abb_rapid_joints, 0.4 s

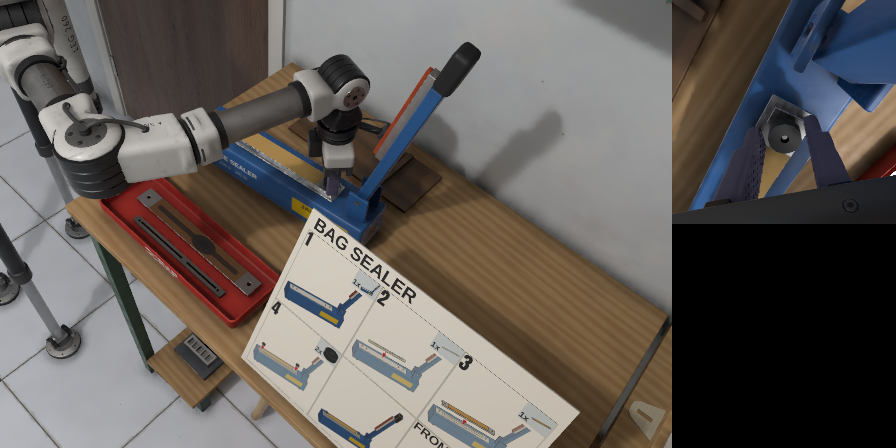R joints 27 93 -86 91 -87 93 -156, 765 176 910, 1 0 -100, 65 -76 0, 34. Torso joints 606. Base. Camera 1092 -437 1725, -26 53 -81, 83 55 9
MoveAbsJ [27.2,93.3,-86.4,91.2,-86.9,93.1,-156.2], vmax, fine, tool0;
g_MoveTo 33.6;
Set_torso [606.2];
Set_base [0.0,0.0,0.0];

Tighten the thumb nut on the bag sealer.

MoveAbsJ [27.3,93.2,-86.4,91.2,-86.8,93.1,-160.0], vmax, fine, tool0;
g_MoveTo 0.0;
Set_base [0.1,-0.1,0.0];
